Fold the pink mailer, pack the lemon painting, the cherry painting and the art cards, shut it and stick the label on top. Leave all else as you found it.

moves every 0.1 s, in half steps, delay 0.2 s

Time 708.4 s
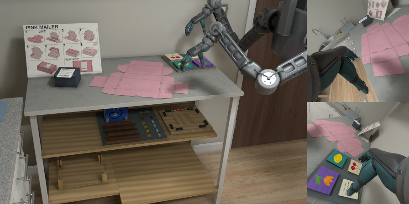C528 R579661785501600500403501474096t515488623i521606624m504606625r487607622e651685791 L561668660501600500597499526096t515512623i521394624m504394625r487393622e639660606

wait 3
Re508496497 Le503496498
R500502500 L500502500
Re514490492 Le506490498
Re517490490 Le508490497
Re522484489 Le509484496
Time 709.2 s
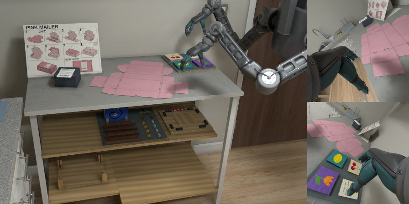C528 R579661785501600500403501474096t515488623i521606624m504606625r487607622e652684790 L561668661501600500597499526096t515512623i521394624m504394625r487393622e640659606

Re522484489 Le510484497
Re523482488 Le510482497
Re525480487 Le510480497
Re527476485 Le512478496
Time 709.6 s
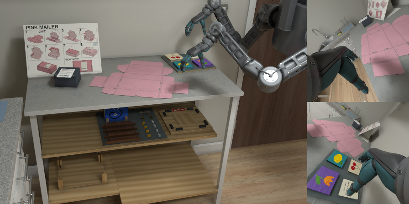C528 R579661785501600500403501474096t515488623i521606624m504606625r487607622e657681788 L561668661501600500597499526096t515512623i521394624m504394625r487393622e642656606

R499502498e530474483 Le513476498
Re530470483 L500502500e513474498
Re531470485 Le513472498
Re529468486 Le513472498
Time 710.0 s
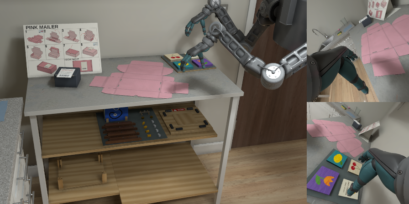C528 R579661785501600501403501474096t515488623i521606624m504606625r487607622e662676785 L561668661501600500597499526096t515512623i521394624m504394625r487393622e644651605

Re528468484 Le513472498
Re527468483 Le513472500
Re525466484 Le513472500
Re525466484 Le513470500
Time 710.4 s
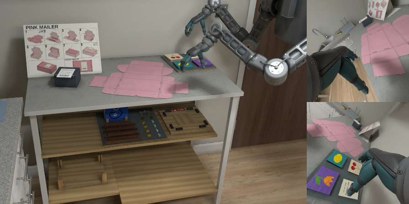C528 R579661785501600501403501474096t515488623i521606624m504606625r487607622e668669782 L561668660501600500597499526096t515512623i521394624m504394625r487393622e647645605

R497500500e524464485 Le513470500
Re524462485 Le511468502
Re524462485 Le511468502
Re524462485 Le511468502
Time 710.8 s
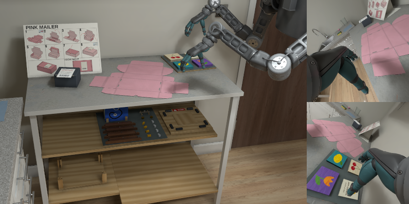C528 R579661785501600501403501474096t515488623i521606624m504606625r487607622e672662779 L561668660501600500597499526096t515512623i521394624m504394625r487393622e649639605

Re522462486 L499500498e511468502
Re521462485 Le510466503
Re519460486 Le510466503
Re519460486 Le510466503
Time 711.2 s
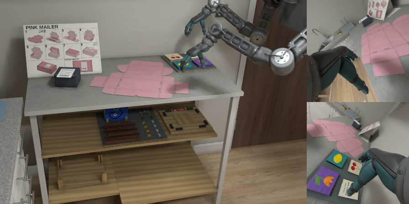C528 R579661785501600501403501474096t515488623i521606624m504606625r487607622e677654776 L561668660501600500597499526096t515512623i521394624m504394625r487393622e651633605

R500498500e516462488 Le508468504
Re513468490 Le506474505
Re510476493 Le505480504
Re508482494 L501498502e504484502
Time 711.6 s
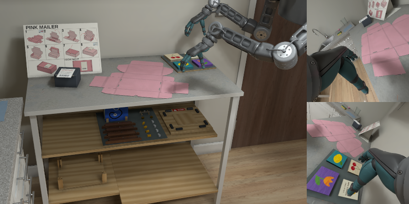C528 R579661785501600501403501474096t515488623i521606624m504606625r487607622e680647774 L561668660501600500597499526096t515512623i521394624m504394625r487393622e653626606

Re506484495 Le501486502
hold
Re503492498 Le501492502
hold
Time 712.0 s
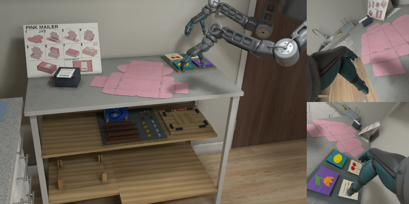C528 R579661785501600501403501474096t515488623i521606624m504606625r487607622e681643773 L561668661501600500597499526096t515512623i521394624m504394625r487393622e654624606

hold
hold
hold
hold
Lt509495502i500496498m500499500
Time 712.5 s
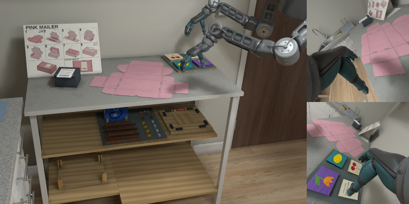C528 R579661785501600501403501474096t515488623i521606624m504606625r487607622e681643772 L561668661501600500597499526096t515512623i521394624m504394625r487393622e654623606

Lt540471500i501488494m500489498r500496499
Lt559440485i504472483m500473493r498485494
Lt548416465i505464474m500465486r497476489
Lt506412453i505471476m500470483r496474484
Lt482439464i502487487m501484488r497482487
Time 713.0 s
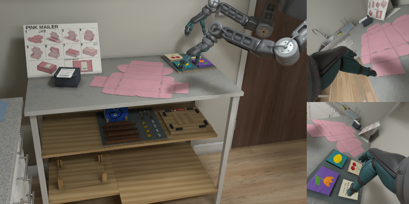C528 R579661785501600501403501474096t515488623i521606624m504606625r487607622e681643772 L561668661501600500597499526074t575458611i524371611m504368619r486379616e654623606

Li501496495m501490491r498490491
Lm500494494r499491491
Lt494497499m500495495
Rt509505502i500504498m500501500
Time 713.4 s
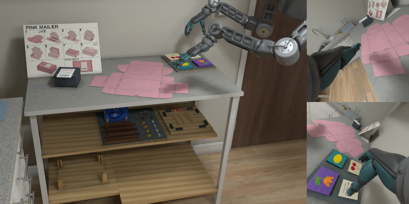C528 R579661785501600501403501474096t515488623i521606624m504606625r487607622e681643772 L561668661501600500597499526029t559398575i526359601m505349604r483359602e654623606

Rt540529500i501512494m500511498r500505499 Lr500499499
Rt559560485i504528483m500526493r498515494
Rt548584465i505536474m500535486r497524488 Lt500500499
Rt506588453i505529476m501530483r496526484
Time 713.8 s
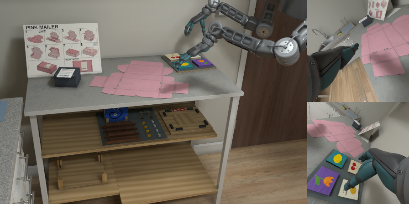C528 R579661785501600501403501474088t554513623i522615620m504618623r487613620e681643772 L561668661501600500597499526029t555396575i526359600m504347602r482355597e654623606

Rt482561464i502513487m501518488
Ri501504495m500512489r498510492
Rt489509495m500506494r499508492 Lt500499500
Rt495503499r499506493
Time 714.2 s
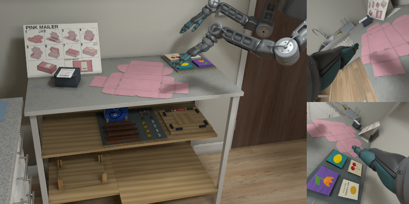C528 R579661785501600501403501474030t561600576i526641601m505650606r483639604e681643772 L561668661501600500597499526029t555396574i526359600m504347602r482355597e654623606

R509508486500490503500 L527514490504498502500
R525518467499474506500 L565532474508494507500
R538528450500464507500t499501499e554488512 L599548459510492507500t501501500
R539528449500462507500e560480528 L606546459510494510500
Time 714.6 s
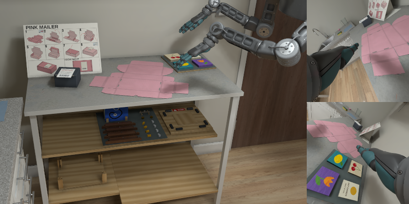C528 R581662783499600501406499467029t556603575i526641601m504653602r482644597e684643772 L566670659499600502596501527028t555396574i526359600m504347602r482355597e659626602

R536526451500462507500e553480525 L606540462509496508500t500501500
R538528450499462508500 L608538460508498507500
R538528450500462510500 L609532459506500508500
R538528450499462508500 L610528461505502506500t499499500e597490433
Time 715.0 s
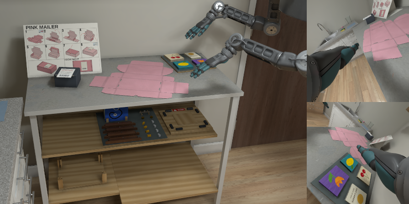C528 R588668772493600500418495443028t556604574i526641600m504653602r482645597e695639776 L588679651492599508595505531029t555397574i526359600m504347602r482355597e680632589

R536528451500462507500 L611524462504504505500e593478434
R535528449500462507500 L609522462502506503500e591468435
R536528451500464507500 L611520462501510504500t501500500e590458436
R536528451499464508500 L611518462500514503500t501500500
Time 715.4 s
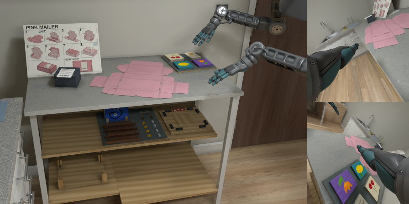C528 R595673762488599498436491424028t556604574i526641600m504653602r482645597e701637776 L610683643488599511595508529028t555396574i526359600m504347602r482355597e699628576

R536528451499462508500 L610516461497518500500
R537528453500462507500 L609516459496520498500
R537528453500462507500 L608516458495524496500t501500500
R536528451500462507500 L608516458494526495500
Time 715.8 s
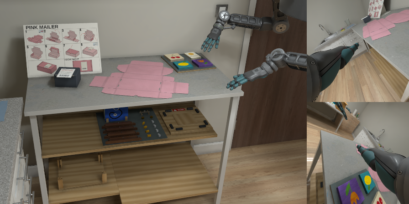C528 R602679752483598494459487410028t556604574i526641600m504653602r482645597e705636777 L632687635488599511598510517028t556396574i526359600m504347602r482355597e715616564

R536528451502462509500 L606516454492528493500t499500500
R536526451502462509500 L604516453491530492500t497499500
R536526451500462507500 L602516447490532490500
R536526451500462507500 L601518445490532490500t496499500
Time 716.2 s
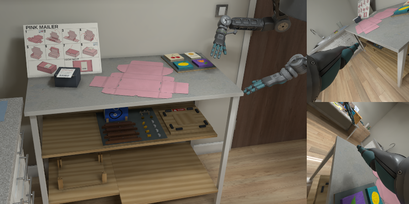C528 R609684742480597490485486402028t556604574i526641600m504653602r482645597e707634779 L654690626494600508600506498029t556396574i526359600m504347602r482355597e725599554

R534526452500464507500 L598516440489534488500t501500500
R536528454500464507500 L595516440488534487500
R525520467499472506500 L567510453490524490500
R513508483 L533506478495510494500
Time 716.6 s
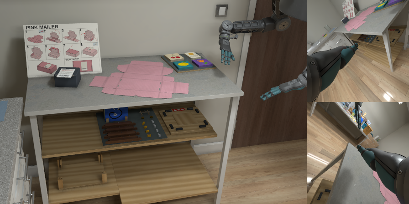C528 R616690732478596484511487402028t556604574i526641600m504653602r482645597e706633781 L674693614502600500597498474028t555396574i526359600m504347602r482355597e727581549

hold
R500500500
hold
hold
